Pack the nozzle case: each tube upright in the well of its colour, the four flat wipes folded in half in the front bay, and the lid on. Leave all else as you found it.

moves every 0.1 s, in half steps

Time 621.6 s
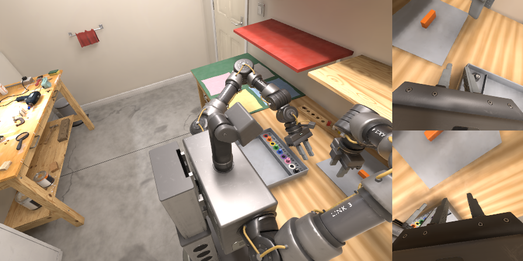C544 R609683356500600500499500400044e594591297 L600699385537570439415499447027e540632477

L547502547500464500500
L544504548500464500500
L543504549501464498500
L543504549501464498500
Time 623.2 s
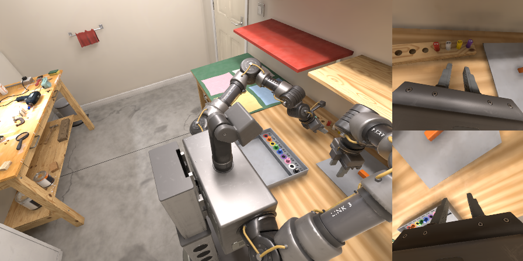C544 R609683356500600500499500400044e594591297 L636702428572570503505499400027e547629470

L537504550500464500500
L535504549501464498500
L534502550503464500500
L535506546502468501500
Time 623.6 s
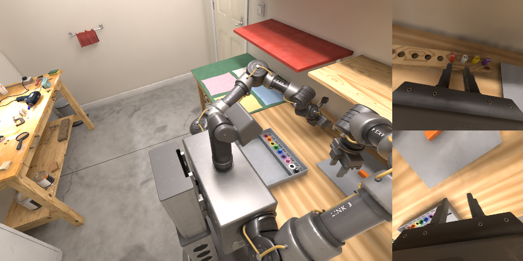C544 R609683356500600500499500400044e594591297 L643702439568570522530500405027e554630464

L537516537500476500500
L536524529500486500500
L534526522
L527524514
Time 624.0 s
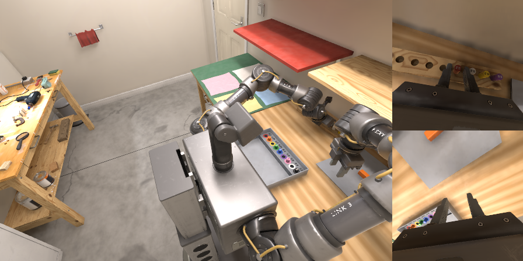C544 R609683356500600500499500400044e594591297 L650707444566570528539500408027e559634459

L518516507
L509508502
L504502501
hold
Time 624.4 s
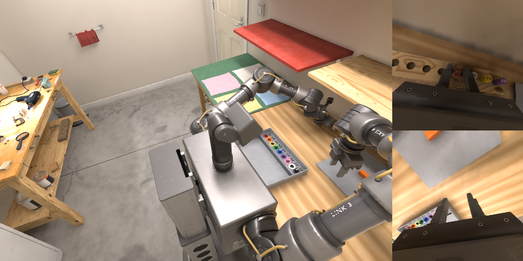C544 R609683356500600500499500400044e594591297 L653709445566570528539500408027e560636459

hold
L498500499500500500495
hold
hold
L500500500500500500495
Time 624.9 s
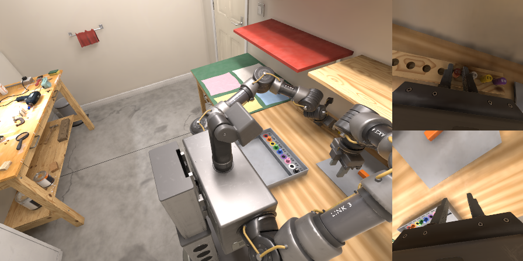C544 R609683356500600500499500400044e594591297 L653709445566570528539500408017e560637459

hold
L500500500500500500495
hold
L500498500500500500495
hold
L500500500500500500495
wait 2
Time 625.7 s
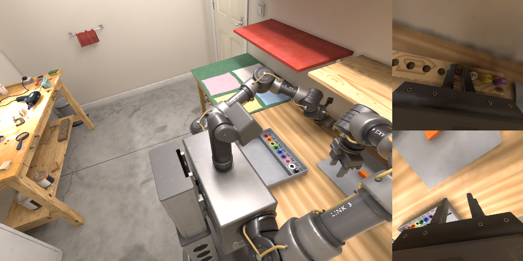C544 R609683356500600500499500400044e594591297 L653709445566570528539500408015e560637459

hold
L498492499
L498482499e498484496
L500472500e497478495
L498468499
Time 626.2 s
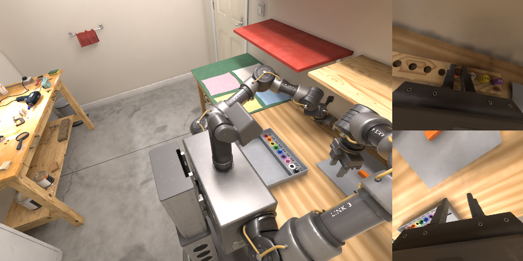C544 R609683356500600500499500400044e594591297 L653706445566570527539500408015e559634458

L490476497500504500500
L475484496500508500500
L455486490500518500500
L437480486500526500500
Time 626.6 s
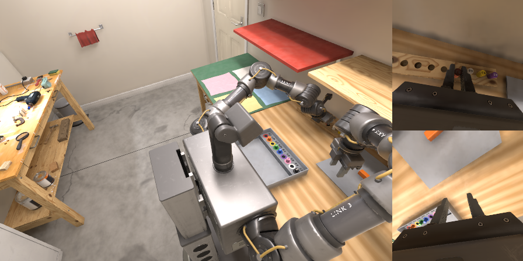C544 R609683356500600500499500400044e594591297 L648702444568570523532500405015e555631463

L428480484500532500500
L430484485500534500500
L438490491498536499500e429498561
L444494494500536500500
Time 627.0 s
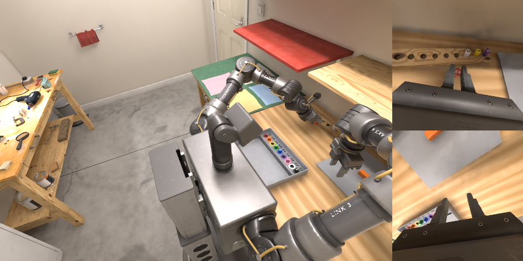C544 R609683356500600500499500400044e594591297 L633699441572569506509500400015e540628476

L447494496499536502500
L445496495499536502500
L447496496500536500500
L445496495500536500500
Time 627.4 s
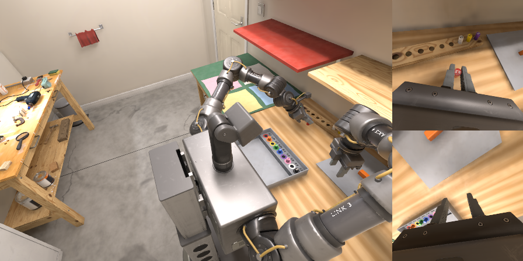C544 R609683356500600500499500400044e594591297 L622698440571570488482500402015e526631486

L444494496498536499500
L446494498498536499500
L444496496500536500500
L444496496500536500500
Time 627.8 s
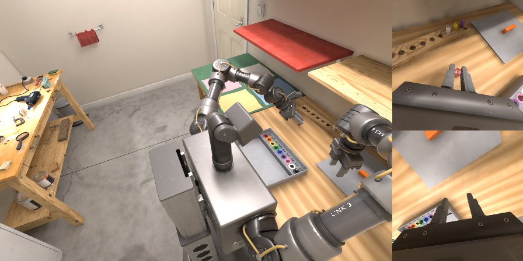C544 R609683356500600500499500400044e594591297 L610697439565569469457500410015e513635493

L444494496500536500500e450506514
L444494496499536502500
L444496496499536502500
L443498498500536500500
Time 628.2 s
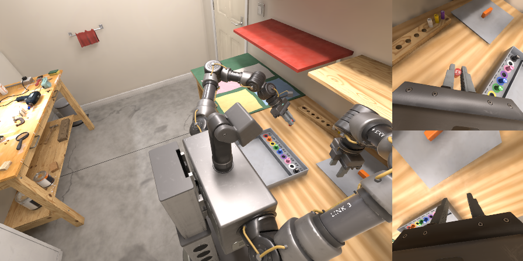C544 R609683356500600500499500400044e594591297 L598696439555569453435500424015e502637496

L443496498500536500500
L441496497502536501500
L443494498502536501500
L441496497499534502500
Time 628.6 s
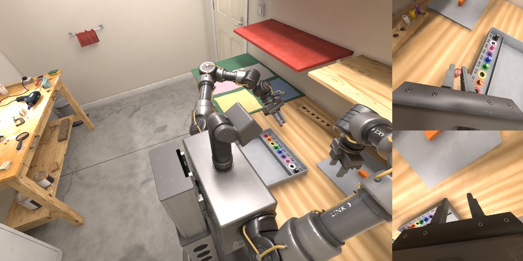C544 R609683356500600500499500400044e594591297 L585695438541569441417501444015e495639497

L433500491499534502500e476498501
L430506482502532501500e475498503
L432514476502526501500e479504501
L439524474500520500500
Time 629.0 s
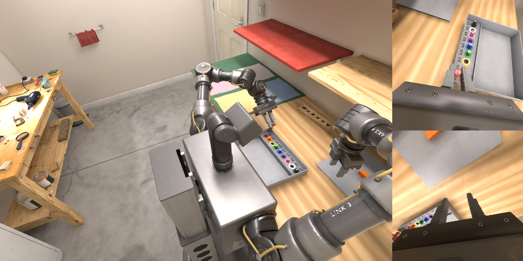C544 R609683356500600500499500400044e594591297 L571696435526570433407500464015e490639498

L461534482500512500500
L485540493
L498532499
L501520498
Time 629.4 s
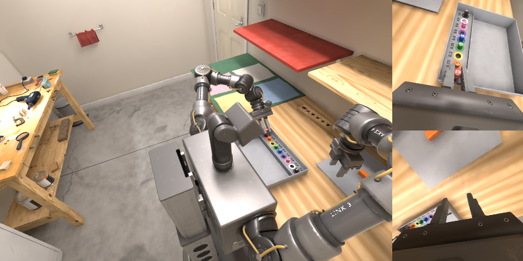C544 R609683356500600500499500400044e594591297 L566703433522570432405500469015e489642499

L500510500500500500500
hold
L500502500
hold
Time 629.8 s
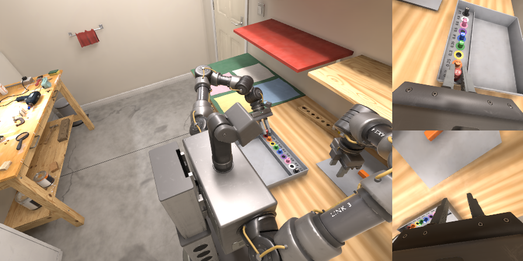C544 R609683356500600500499500400044e594591297 L566704433522569432405500469015e489643499

hold
L500500500
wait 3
L500502500
L500504500
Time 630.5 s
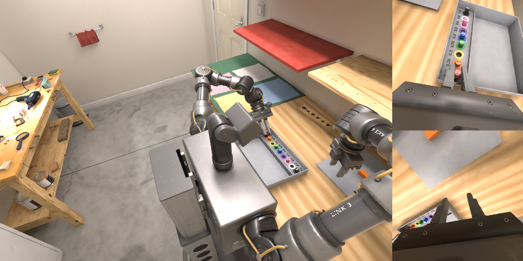C544 R609683356500600500499500400044e594591297 L566705433522570432405500469015e489643499

L500506500
L500508500
L500508500
L500508500
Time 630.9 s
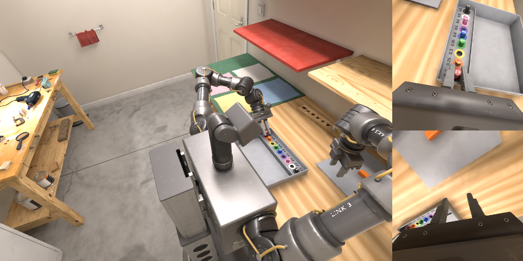C544 R609683356500600500499500400044e594591297 L566707433522570432405500469015e489644499

L501508498
L500506500
L500506500
L500506500
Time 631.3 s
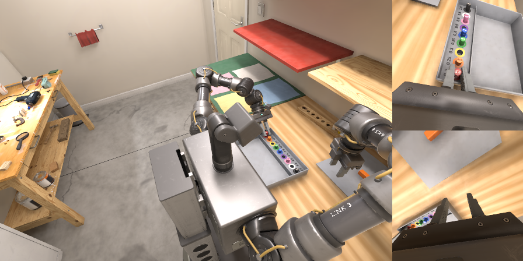C544 R609683356500600500499500400044e594591297 L566708433522569432405500469015e490644499

hold
L500500500
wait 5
L500498500500500500512
L500496500
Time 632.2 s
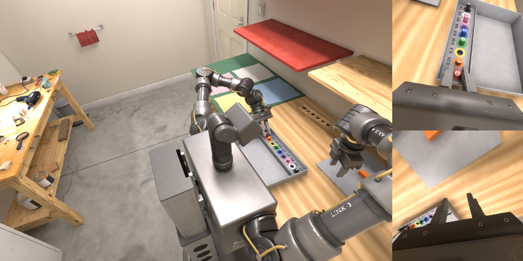C544 R609683356500600500499500400044e594591297 L566708433522570432405500469020e490644499

L499488502
L499480504
L510466513500496500500
L527458521500490500500
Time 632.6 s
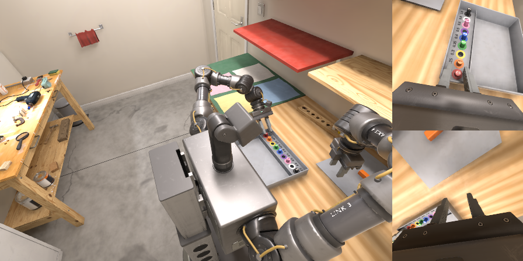C544 R609683356500600500499500400044e594591297 L567703435524569432406500467027e489643499

L553464530500482500500
L573478530500474500500
L575490519500468500500
L570498505500464500500
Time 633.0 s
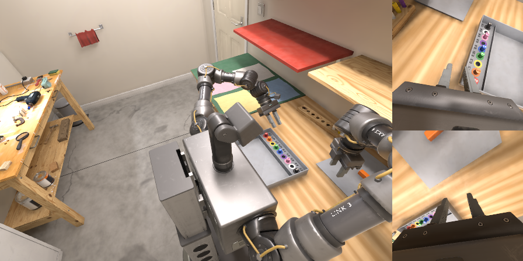C544 R609683356500600500499500400044e594591297 L582699440537570438414500449027e493641498

L562502496500464500500e529492495
L559504493500464500500
L559502493501464498500
L562502493500464497500
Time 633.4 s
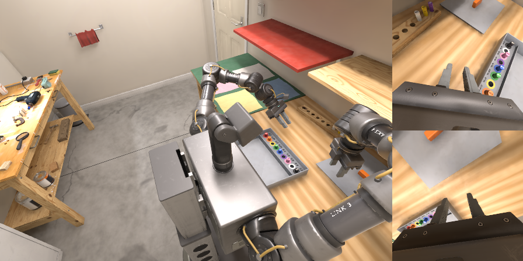C544 R609683356500600500499500400044e594591297 L595699438552570450430500428027e500640497

L559504493498464499500
L559504493500464500500
L559504493500464500500
L559504493500464500500e557482479
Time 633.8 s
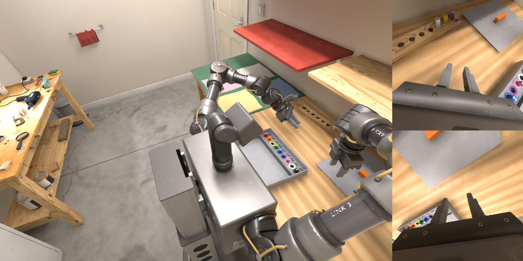C544 R609683356500600500499500400044e594591297 L608700437563570465452499412027e511638494

L558504495501464498500
L558502495501464498500
L557504496500464500500
L558504495500464500500
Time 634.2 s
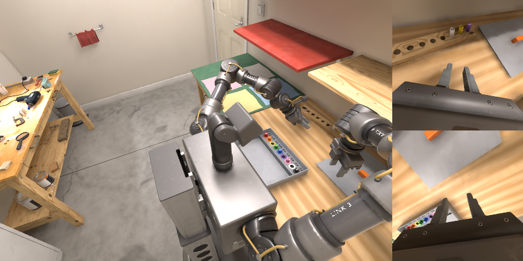C544 R609683356500600500499500400044e594591297 L620701436570569483477499403027e524635488

L557504496502464501500
L557504496502464501500
L555504495500464500500e573480443
L553504494500466500500e569480440
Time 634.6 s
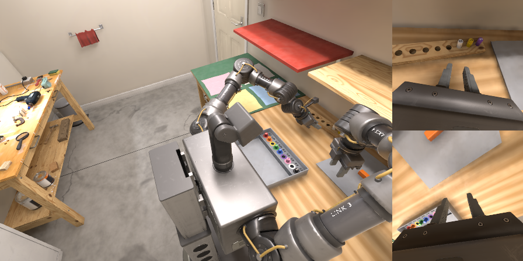C544 R609683356500600500499500400044e594591297 L632702435572570501503499400027e540631478

L555502495501466498500
L555502495501464498500
L553504494500464500500
L552506495500466500500
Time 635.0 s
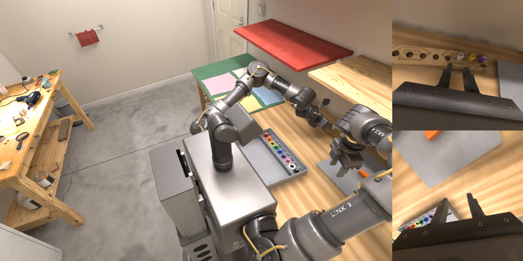C544 R609683356500600500499500400044e594591297 L644703434569570520528499404027e554630463

L548512500500474500500
L543520506500482500500
L536526513
L530528514
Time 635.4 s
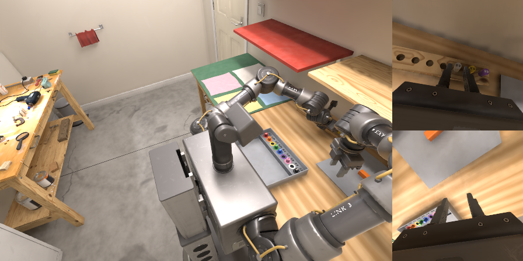C544 R609683356500600500499500400044e594591297 L653707436566570527539499408027e563634453

L521520509
L513512506
hold
L502500501500498500500
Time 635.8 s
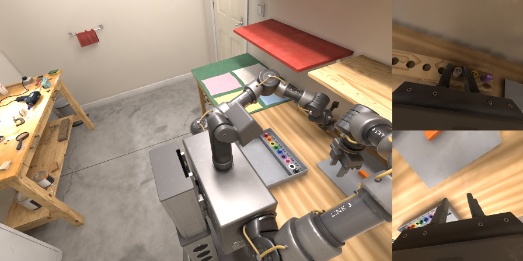C544 R609683356500600500499500400044e594591297 L656710437566570527539500408027e564637452

hold
hold
L498500499500500500495
hold
hold
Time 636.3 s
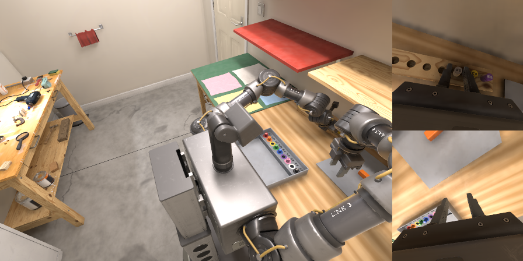C544 R609683356500600500499500400044e594591297 L655710437566570528539500408021e564637452

L500500500500502500495
hold
L500500500500500500495
hold
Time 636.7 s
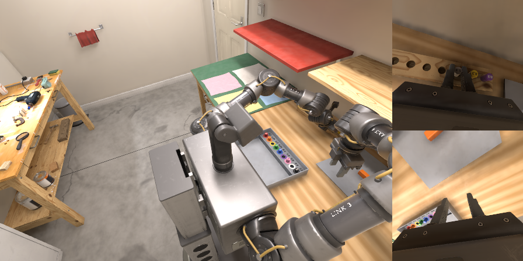C544 R609683356500600500499500400044e594591297 L655710437566570527539500408015e564637452

hold
hold
L500500500500500500495
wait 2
L500492500
L500482500500500500505
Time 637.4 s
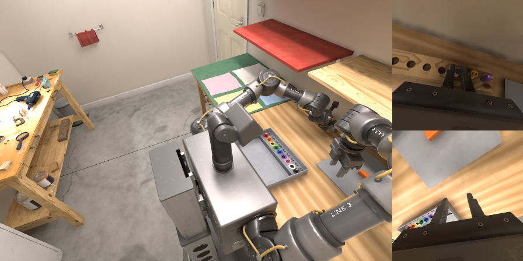C544 R609683356500600500499500400044e594591297 L656709437566570528539500408014e564637452

L500472500
L497468498
L489476494500504500500
L479486488500510500500e486476512
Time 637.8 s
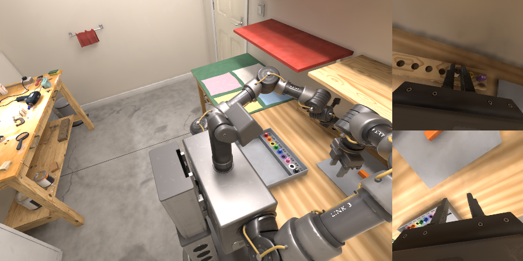C544 R609683356500600500499500400044e594591297 L655704436566570527538500407014e563633453

L460484476500518500500e474474526
L445480464500526500500
L438480459500532500500
L441484456500534500500
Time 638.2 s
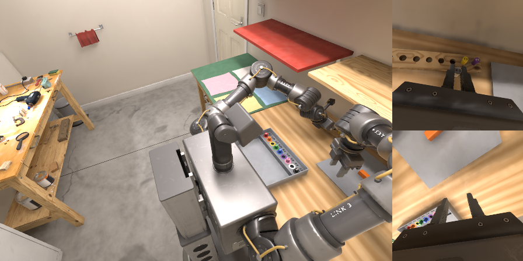C544 R609683356500600500499500400044e594591297 L646701431570569517524500403014e556628460

L448490456500536500500
L455494457500536500500
L458494459500536500500
L457496461499536502500
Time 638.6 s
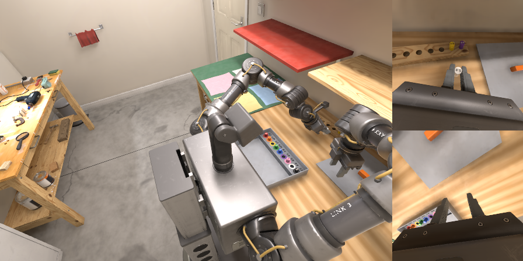C544 R609683356500600500499500400044e594591297 L634698420572569497496500400014e548628469

L457496461499536502500e468500531
L458496459500536500500
L457494458500536500500
L456496460500536500500
